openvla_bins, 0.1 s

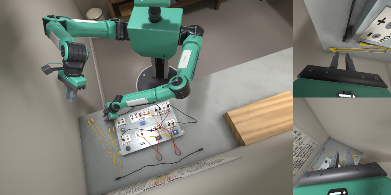R -333 4 636, -33 82 47, -82 -50 29, 22. L -288 143 1015, -58 55 60, 37 84 -40, 22. Base. Camera 1033, -10 -38 -92

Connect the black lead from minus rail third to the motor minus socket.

128 128 128 128 128 128 52 131 131 136 134 141 124 50 128 128 128
